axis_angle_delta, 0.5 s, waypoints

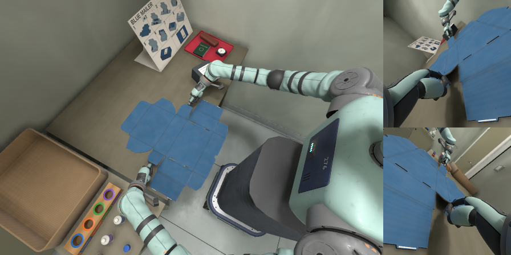R 554 -224 768, 8 17 -98, 43 88 19, 0, tips 28 66 80, 21 82 105, 4 34 54. L 557 218 768, 8 -16 -98, -42 89 -18, 0, tips 28 -66 79, 20 -82 105, 4 -34 54. Base. Camera 354 274 1574, 16 -40 -91, -89 -46 5

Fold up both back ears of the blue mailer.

right position: 0.0 3.9 2.3; rotation: 0.46 -0.10 0.88 0.7; thumb: 0.0 0.1 -0.1; index: 0.5 1.4 -0.5; middle: 0.0 -0.1 0.0
left position: 0.0 -3.9 2.3; rotation: -0.70 0.00 -0.71 0.7; gripper: 0.1; thumb: 0.0 0.0 0.0; index: 0.6 -1.6 -0.6; middle: 0.0 -0.1 0.0
base: 0.0 0.0 0.0
